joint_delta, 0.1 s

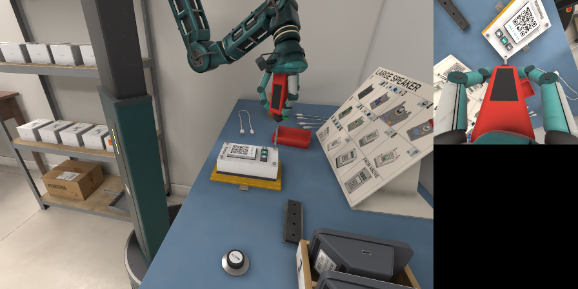R joints 67 15 111 -30 -97 -140, 184 -391 1045, 1 -1 -100, 48 88 -1, 38, tips 0 -31 151, 24 14 151, -19 11 151. Torso joints 834. Base. Camera -290 -746 1239, 52 71 -48, 81 -59 0

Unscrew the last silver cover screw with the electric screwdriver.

R499495489500513506485t500532485i461478473m536479471 B500500500
